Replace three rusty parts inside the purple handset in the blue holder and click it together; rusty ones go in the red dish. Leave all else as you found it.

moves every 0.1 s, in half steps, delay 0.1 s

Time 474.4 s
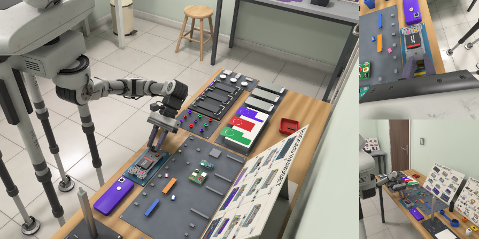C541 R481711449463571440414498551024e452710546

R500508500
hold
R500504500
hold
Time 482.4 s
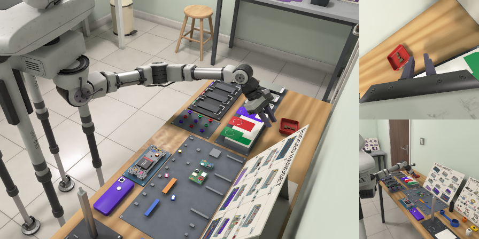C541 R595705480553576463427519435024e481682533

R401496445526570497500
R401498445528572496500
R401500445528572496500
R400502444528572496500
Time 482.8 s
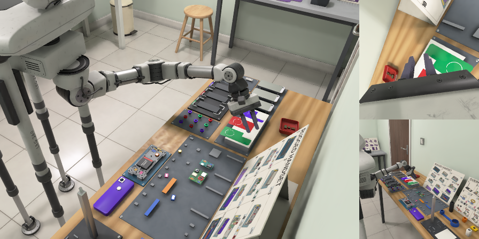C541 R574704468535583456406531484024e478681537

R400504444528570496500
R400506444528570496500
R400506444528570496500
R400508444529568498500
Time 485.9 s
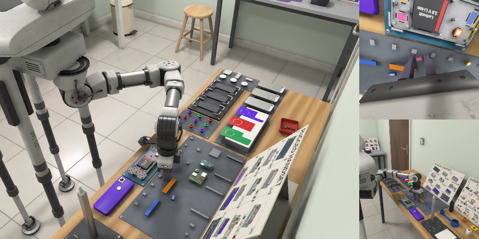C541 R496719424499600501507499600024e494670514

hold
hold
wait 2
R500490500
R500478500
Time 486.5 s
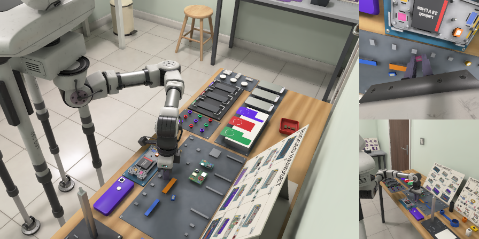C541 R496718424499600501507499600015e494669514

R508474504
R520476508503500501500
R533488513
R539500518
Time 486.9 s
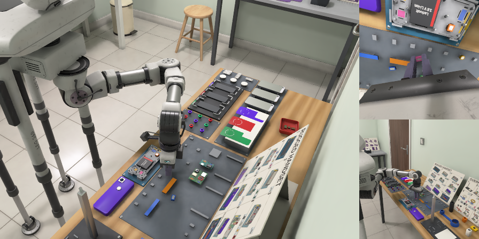C541 R498714425498600502507499600015e494667514

R531512514
R518514508
R507510502
hold
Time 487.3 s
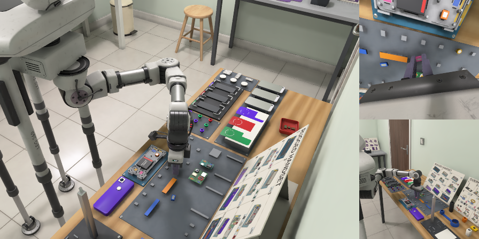C541 R504716428498600502507498600015e493668516

R500500500
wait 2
R500506500
R501512502499500498500
R501512502
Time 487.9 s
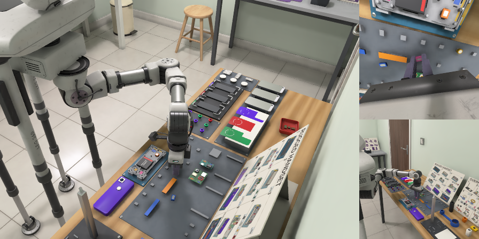C541 R504717428498600502507498600015e493668516

R500510500
hold
R500504500
R500502500
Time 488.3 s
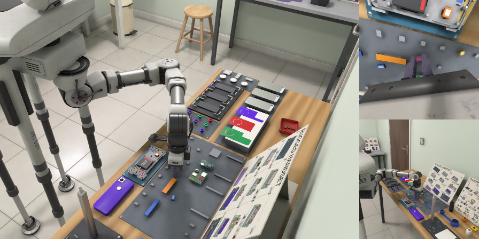C541 R504719428499600502507499600015e493669516

R500502500500500500510
hold
hold
hold
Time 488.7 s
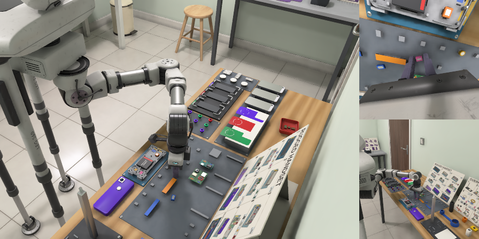C541 R504719428499600502507499600025e493669516

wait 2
R500490500
R500482500
R502484499496490506500
R502490499492476512500
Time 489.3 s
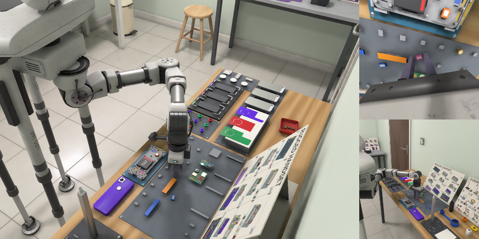C541 R504717428499600501507499600025e493668516

R499494498485462518500
R499494498481450522496
R499496498478440525500
R499496498476434528500
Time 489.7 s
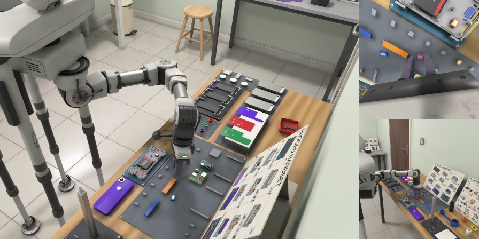C541 R504715428487598487475509596025e491673520

R499496498474434529500e467558542
R499498498474434529500
R499498498474434529500
R499498498474434529500
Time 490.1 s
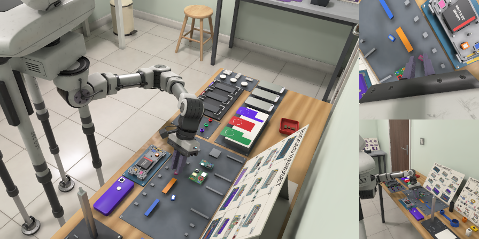C541 R504715427480590461430514570021e484684529

R499498496474436529500
R499498496476440528500
R499498498479448525500
R500498500484458519500
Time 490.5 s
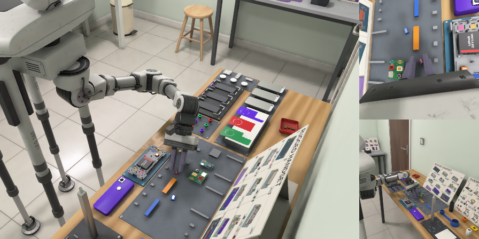C541 R504715426486578438405506529021e473695538

R499500498488470513500
R499500498492480507500
R499500498495490504500
hold
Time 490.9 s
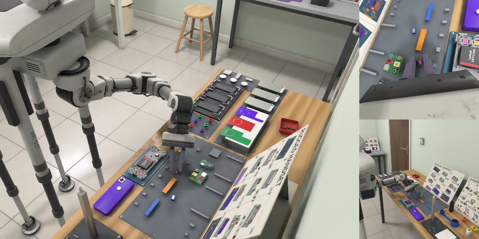C541 R504714426493571430400499509021e467701542

hold
R501506502
R501512502501500502500
R501512502
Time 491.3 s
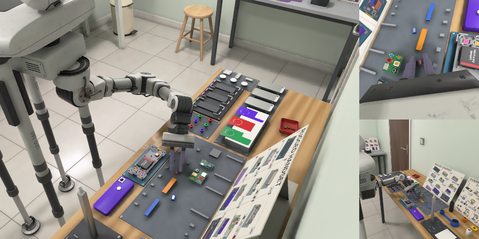C541 R504715426493571430400499508021e466702542

R500510500
R500508500
hold
R500502500
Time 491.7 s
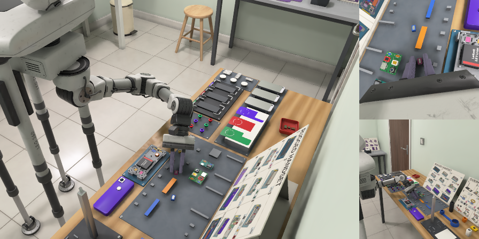C541 R504717426493571430400498508021e465703542

R500500500500500500479
hold
hold
hold
hold
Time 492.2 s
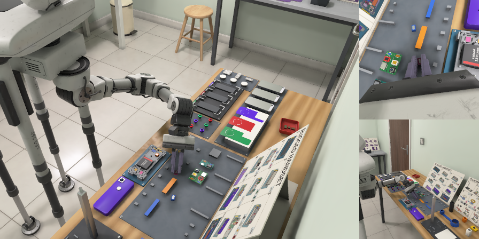C541 R504717426493571430400498508011e465703542

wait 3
R500492500
R498482501500502500500
R489476498500506500500
R473472497500510500500
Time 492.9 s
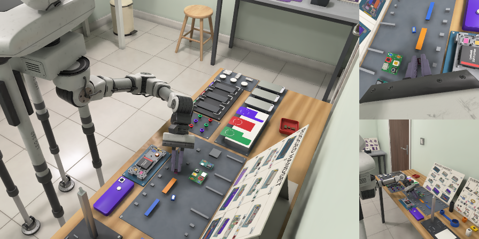C541 R503714426491571430401498510010e466701542

R449472494500522500500
R426474491500534500500
R411480491500540500500
R407488490498542501500
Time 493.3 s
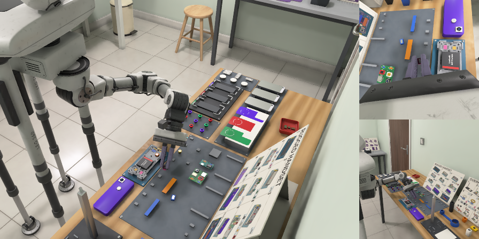C541 R491709425480571433404498527010e468699541

R416496491498536501500
R433504493500528500500
R454510496500518500500
R473512497
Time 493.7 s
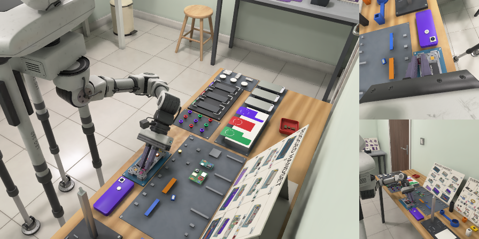C541 R475709423464571439413499549010e470700539

R489508498
hold
hold
hold
R501506502
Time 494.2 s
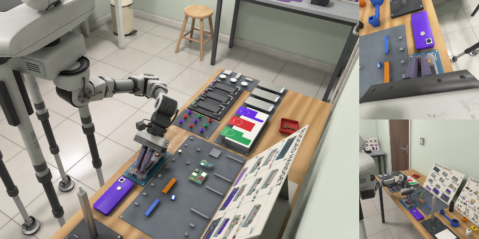C541 R472710423463570439414499551010e469701539

R501510502503502501500
R500510500
R502508499500500500500
R500506500
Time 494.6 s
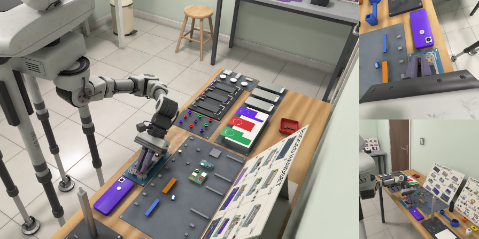C541 R473712423462571440414498551010e469702539

R500506500
R499504498
hold
R500502500
R503502501
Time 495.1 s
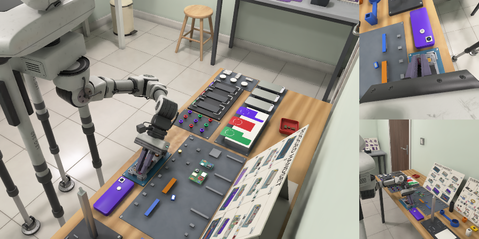C541 R473713423463571440414498551010e469702539

hold
R501502502
R499502503
hold
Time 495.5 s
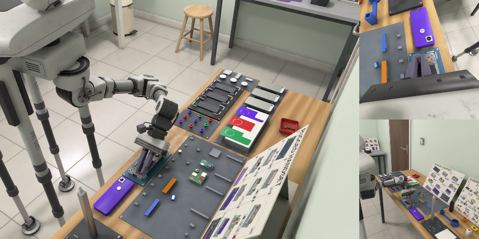C541 R473713423462570440414498551010e469703539

hold
R500502500
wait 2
R500502500502500499510
R500502500502500499504
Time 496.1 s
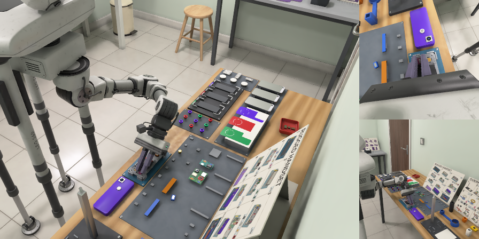C541 R473713423463571440414498551010e469703539

R500498500500500500500
R500494500
R500488500
R500482500
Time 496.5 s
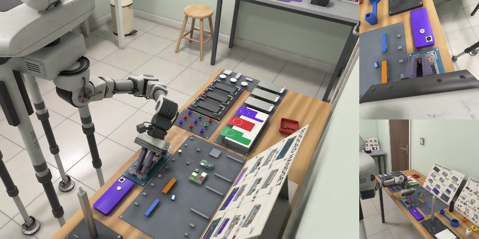C541 R473712423463571440414498551014e469702539

R507478506500500500506
R518478515
R536482529
R555488544
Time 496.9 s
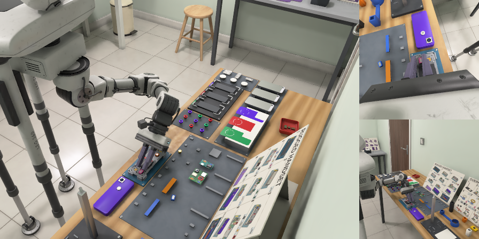C541 R474708424463571440414498551020e470700539

R568494556
R577500563
R580506564
R579510562
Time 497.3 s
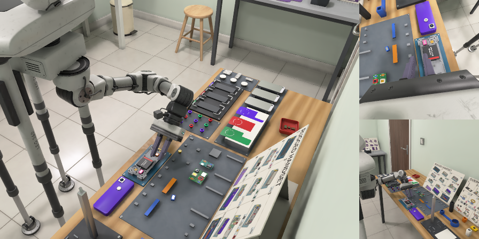C541 R488706435462570440414498551020e467699543

R570514557
R558518547
R542522533
R525522521
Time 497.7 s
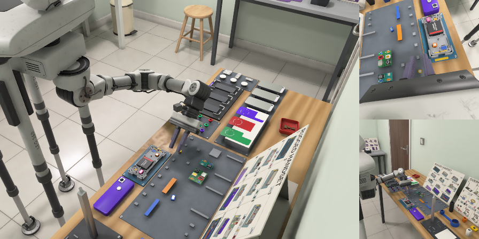C541 R503709447462570439414498551020e465698544

R512518510
hold
hold
hold
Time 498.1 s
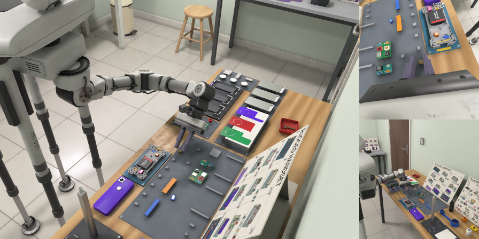C541 R506713450462570440414498551020e465699544

R498504501
R496508500
R496508500
R498508501
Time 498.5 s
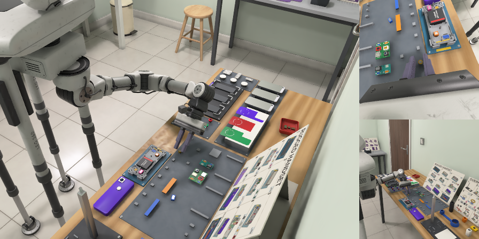C541 R505714450462570440414498551020e464700544

R501506502
R500504500
R500502500
R500502500500500500479
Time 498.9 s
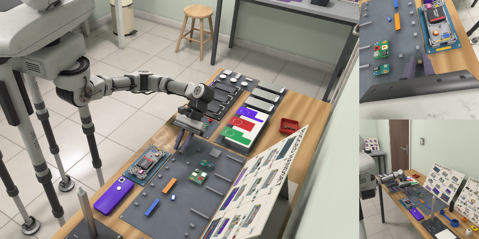C541 R505715450462570440414498551020e464700544

hold
hold
hold
hold
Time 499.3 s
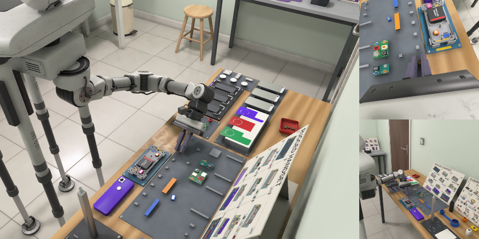C541 R505715450462570440414498551011e464701544

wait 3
R500490500
R497482499
R486478490
R471478481
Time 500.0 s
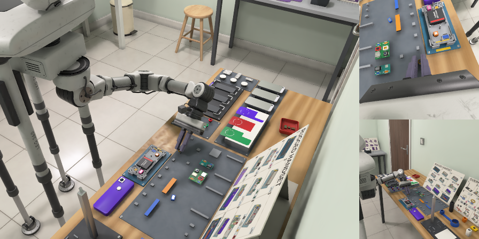C541 R505713450462570440414498551010e464700544

R451480467
R433482457
R418486447
R411490444
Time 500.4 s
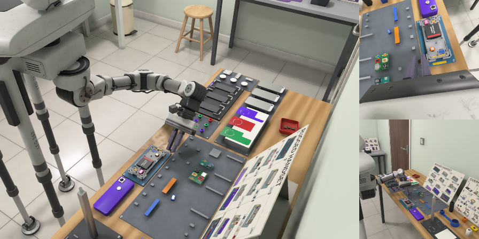C541 R494708442463571440414498551010e464699545

R411494444
R414498447
R425502453
R438506461
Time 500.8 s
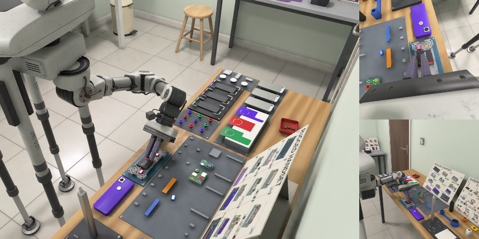C541 R477707432463571440414498551010e465700543

R458510473
R477512485
R492508495
R497504499
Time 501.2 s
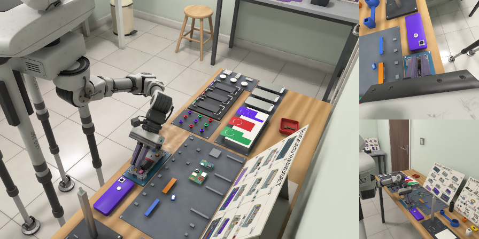C541 R468709426463571440414498551010e466702542

hold
hold
R500504500499500498500
R502510499
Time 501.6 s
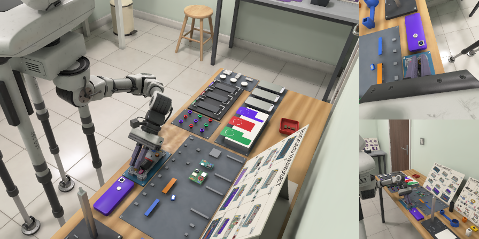C541 R467710425463571440414498551010e466702541

R502512499
R500510500e495510498
R500506500e497510497
R500504500
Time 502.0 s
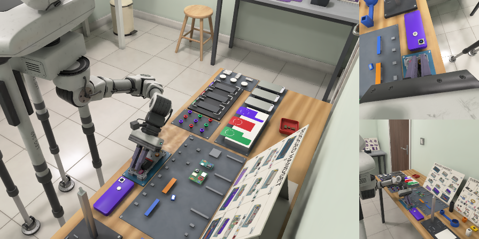C541 R467712425463571440414499551010e465704541

hold
R499502498
hold
R502502499
R503502501
R501502502
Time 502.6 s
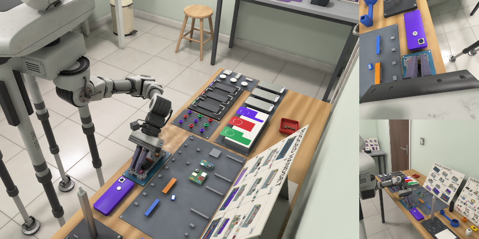C541 R467713425463571440414499551010e465704541

R499500503
R498500501
hold
hold
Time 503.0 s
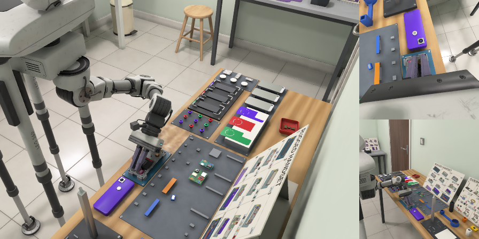C541 R467713426463571440414499551010e464705541

hold
R500500500500500500510
R500500500500500500505
hold
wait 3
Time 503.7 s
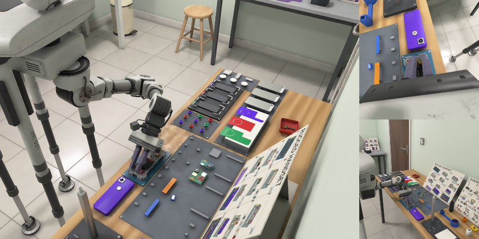C541 R467713426463571440414499551015e465705541

R500498500
R500494500
R500488500
R500482500
R508480493500506500514
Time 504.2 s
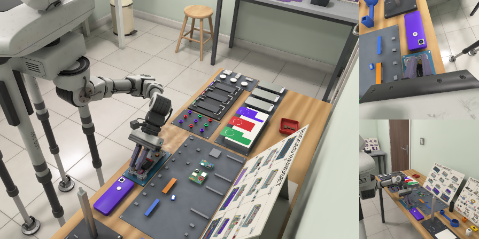C541 R467711426463571440414499551015e465704541

R522482483500520500500
R539488473500540500500
R554494461502558499500
R562498453500572500500
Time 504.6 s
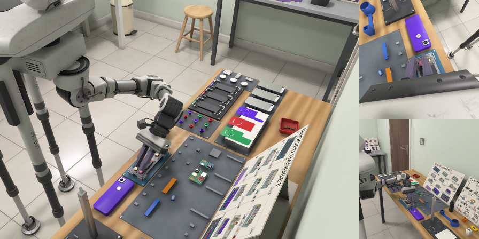C541 R473708422452571449426499568020e474700534

R566502448500580500500
R568508447500584500500e584434347
R570512446502584499500e570398346
R569516451502576499500e548394350
